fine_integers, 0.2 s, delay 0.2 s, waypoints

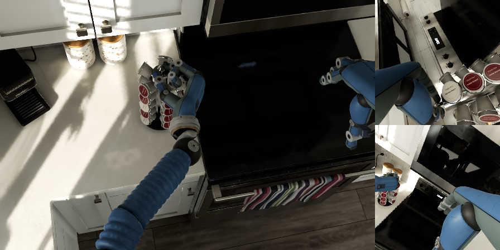R 746 -342 572, 0 0 -100, 100 0 0, 154, tips 26 -17 196, 37 167 199, 7 168 200, -22 168 194. L 1063 61 337, 85 49 -17, -51 86 -5, 3, tips 27 -54 197, 29 -97 200, 11 -70 110, -19 -65 96. Camera 346 216 1603, 38 -14 -92, -20 -98 7
74589,-34246,57222,-22201,-22203,15,15360,2631,-1732,19637,3711,16702,19851,696,16783,19960,-2207,16840,19372,106298,6106,33657,-4997,16857,3468,331,2682,-5435,19725,2942,-9742,19997,1119,-6970,10992,-1853,-6529,9642

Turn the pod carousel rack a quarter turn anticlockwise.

74651,-34255,57204,-22207,-22206,11,15360,2630,-1731,19637,3712,16701,19851,696,16783,19960,-2207,16840,19372,106365,5874,33627,-6478,16463,4744,0,2782,-6635,19425,3142,-8242,19597,1119,-6970,10492,-1853,-6629,9242
